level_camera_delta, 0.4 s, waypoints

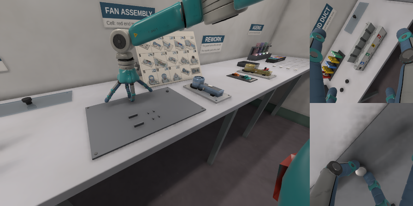R -103 235 429, 0 100 0, 48 0 -88, 14, tips 0 -13 124, 96 0 108, 0 14 124, -96 0 108. L -411 -120 -168, -14 62 77, 98 -1 19, 126, tips 0 73 123, 73 0 123, 0 -73 123, -73 0 123. Base. Head -38 32. Camera 248, 0 52 85, 100 0 0

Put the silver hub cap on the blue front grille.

R507469503502500502486t500508495i492500506m500489494r508500506 L500500500 B500500500
